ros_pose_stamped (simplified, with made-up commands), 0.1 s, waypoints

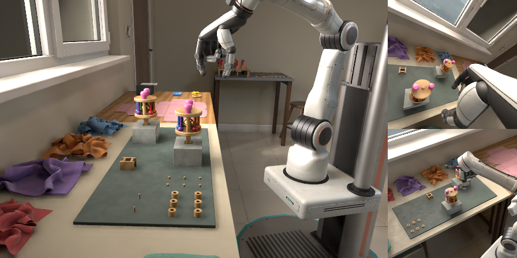R 451 -4 299, -1 0 -100, 57 -82 0, 45, tips 22 20 175, 21 112 176, 9 62 105, -14 57 93, -30 55 84. Base. Camera 745 937 410, -23 -93 -30, -97 23 1
pose: {position: {x: 0.4505, y: -0.0044, z: 0.2986}, orientation: {x: -0.954, y: -0.301, z: 0.003, w: 0.000}}
gripper: {position: 0.0452}
thumb: {thumb_x: 0.0217, thumb_y: 0.0204, thumb_z: 0.1750}
index: {index_x: 0.0212, index_y: 0.1120, index_z: 0.1762}
middle: {middle_x: 0.0090, middle_y: 0.0616, middle_z: 0.1052}
ring: {ring_x: -0.0137, ring_y: 0.0572, ring_z: 0.0932}
little: {little_x: -0.0302, little_y: 0.0551, little_z: 0.0842}
base: {forward: 0.0000, left: 0.0000, turn_left: 0.000}

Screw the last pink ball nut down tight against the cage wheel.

finished: true
